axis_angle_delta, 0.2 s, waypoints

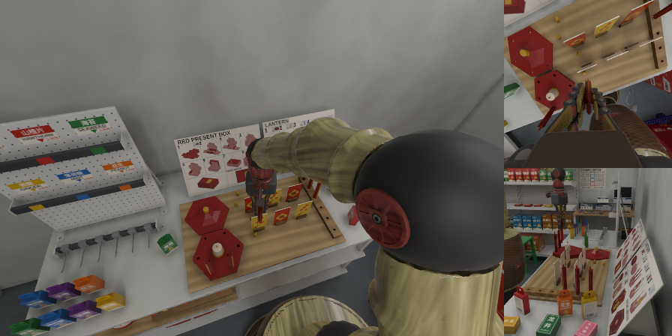R 458 109 266, 1 -1 -100, -15 -99 1, 15. Camera 54 184 945, 66 -7 -75, -11 -99 0

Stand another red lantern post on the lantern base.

position: -2.0 5.4 -2.3; rotation: 0.07 0.05 1.00 10.0; gripper: 0.7
